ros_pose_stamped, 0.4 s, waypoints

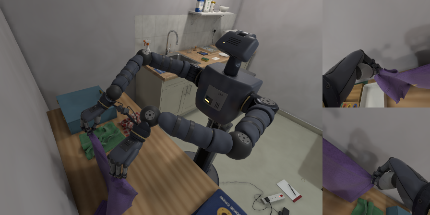R 750 -236 1113, 25 1 -97, 97 3 25, 0, tips 17 38 125, 22 52 126, 5 50 126, -13 47 122, -28 49 109. L 747 61 1182, 25 6 -97, -94 -24 -26, 0, tips 14 -48 124, 23 -53 127, 3 -49 125, -13 -47 122, -27 -49 109. Base. Camera 832 346 1690, -53 -58 -62, -78 62 9
right_pose: {position: {x: 0.7496, y: -0.2358, z: 1.1131}, orientation: {x: 0.689, y: 0.714, z: 0.092, w: 0.089}}
right_gripper: {position: 0.0000}
right_thumb: {thumb_x: 0.0167, thumb_y: 0.0384, thumb_z: 0.1250}
right_index: {index_x: 0.0220, index_y: 0.0521, index_z: 0.1262}
right_middle: {middle_x: 0.0054, middle_y: 0.0503, middle_z: 0.1258}
right_ring: {ring_x: -0.0125, ring_y: 0.0474, ring_z: 0.1220}
right_little: {little_x: -0.0275, little_y: 0.0490, little_z: 0.1093}
left_pose: {position: {x: 0.7468, y: 0.0605, z: 1.1824}, orientation: {x: -0.784, y: 0.608, z: -0.079, w: 0.103}}
left_gripper: {position: 0.0000}
left_thumb: {thumb_x: 0.0138, thumb_y: -0.0477, thumb_z: 0.1240}
left_index: {index_x: 0.0231, index_y: -0.0532, index_z: 0.1266}
left_middle: {middle_x: 0.0025, middle_y: -0.0486, middle_z: 0.1250}
left_ring: {ring_x: -0.0125, ring_y: -0.0471, ring_z: 0.1220}
left_little: {little_x: -0.0272, little_y: -0.0490, little_z: 0.1092}
base: {forward: 0.0000, left: 0.0000, turn_left: 0.000}

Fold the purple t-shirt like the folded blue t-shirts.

right_pose: {position: {x: 0.7123, y: -0.2360, z: 1.0800}, orientation: {x: 0.692, y: 0.716, z: 0.067, w: 0.063}}
right_thumb: {thumb_x: 0.0214, thumb_y: 0.0837, thumb_z: 0.0980}
right_index: {index_x: 0.0177, index_y: 0.0244, index_z: 0.1120}
right_middle: {middle_x: 0.0049, middle_y: 0.0369, middle_z: 0.1179}
right_ring: {ring_x: -0.0125, ring_y: 0.0477, ring_z: 0.1220}
right_little: {little_x: -0.0271, little_y: 0.0498, little_z: 0.1092}
left_pose: {position: {x: 0.7071, y: 0.0616, z: 1.1498}, orientation: {x: -0.787, y: 0.610, z: -0.053, w: 0.073}}
left_thumb: {thumb_x: 0.0220, thumb_y: -0.0897, thumb_z: 0.0979}
left_index: {index_x: 0.0172, index_y: -0.0231, index_z: 0.1111}
left_middle: {middle_x: 0.0049, middle_y: -0.0377, middle_z: 0.1186}
left_ring: {ring_x: -0.0125, ring_y: -0.0474, ring_z: 0.1219}
left_little: {little_x: -0.0271, little_y: -0.0498, little_z: 0.1092}
